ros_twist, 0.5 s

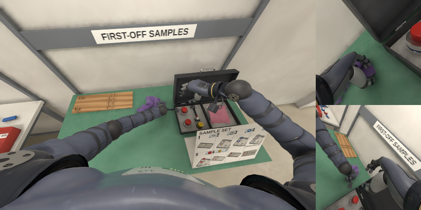R 459 -105 1202, 16 20 -97, 59 76 26, 39, tips 15 20 124, 24 74 125, 6 74 125, -10 40 66, -21 39 60. L 565 7 865, 3 0 -100, -100 -6 -3, 37, tips 14 -20 124, 23 -72 126, 6 -72 125, -10 -41 66, -21 -39 60. Base. Head 6 57. Camera 118 7 1638, 54 5 -84, 10 -100 0

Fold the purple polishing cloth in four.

right_twist: {linear: {x: 0.000, y: 0.000, z: 0.000}, angular: {x: 0.00, y: 0.00, z: 0.00}}
right_gripper: {position: 0.039}
right_thumb: {thumb_x: 0.000, thumb_y: 0.000, thumb_z: 0.000}
right_index: {index_x: 0.000, index_y: 0.000, index_z: 0.000}
right_middle: {middle_x: 0.000, middle_y: 0.000, middle_z: 0.000}
right_ring: {ring_x: 0.000, ring_y: 0.000, ring_z: 0.000}
right_little: {little_x: 0.000, little_y: 0.000, little_z: 0.000}
left_twist: {linear: {x: 0.001, y: -0.001, z: 0.004}, angular: {x: 0.00, y: 0.00, z: 0.00}}
left_gripper: {position: 0.028}
left_thumb: {thumb_x: -0.001, thumb_y: -0.008, thumb_z: 0.000}
left_index: {index_x: 0.000, index_y: 0.006, index_z: -0.002}
left_middle: {middle_x: 0.000, middle_y: 0.011, middle_z: 0.000}
left_ring: {ring_x: 0.000, ring_y: 0.000, ring_z: 0.000}
left_little: {little_x: 0.000, little_y: 0.000, little_z: 0.000}
cmd_vel: {linear: {x: 0.000, y: 0.000}, angular: {z: 0.000}}
head: {pan: 0.00, tilt: 0.00}
